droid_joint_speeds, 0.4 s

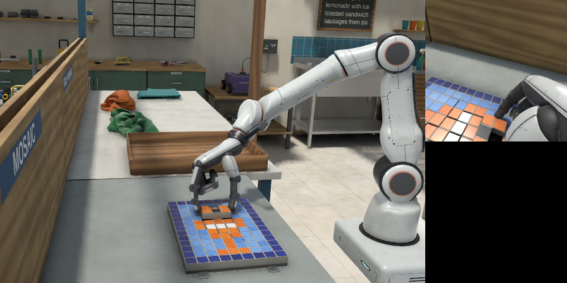R joints 19 4 121 48 46 -66, 593 2 51, 0 44 -90, 100 3 2, 46, tips 22 20 177, 21 112 178, 9 64 89, -14 61 79, -31 60 72. Torso joints 393. Base. Camera 818 1122 549, -18 -95 -27, -98 17 4

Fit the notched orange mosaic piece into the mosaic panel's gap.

[0.00, -0.02, -0.01, -0.03, 0.02, 0.03, 0.76, -0.003, -0.080, 0.012, -0.009, 0.076, 0.012, 0.000, 0.000, 0.000, 0.000, 0.000, 0.000, 0.000, 0.000, 0.000, 0.000, 0.000, 0.000, 0.000]
